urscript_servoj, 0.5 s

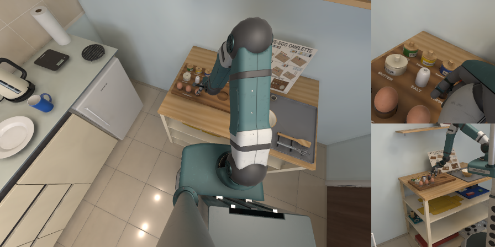R joints -12 45 121 -28 34, 574 143 972, 9 36 -93, 97 -25 0, 35, tips 15 12 124, 15 81 125, 7 43 74. Torso joints 800. Base. Camera -3 178 1727, 39 4 -92, 10 -100 0
servoj([-0.2121, 0.7927, 2.1034, -0.4914, 0.5924])
rq_move(162)
set_thumb([0.015, 0.012, 0.124])
set_index([0.015, 0.081, 0.125])
set_middle([0.007, 0.043, 0.074])
set_torso([0.800])
set_base([0.000, 0.000, 0.0000])

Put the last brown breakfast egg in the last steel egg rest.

servoj([-0.2126, 0.9329, 1.9971, -0.5253, 0.5929])
rq_move(163)
set_base([0.000, 0.000, -0.0003])
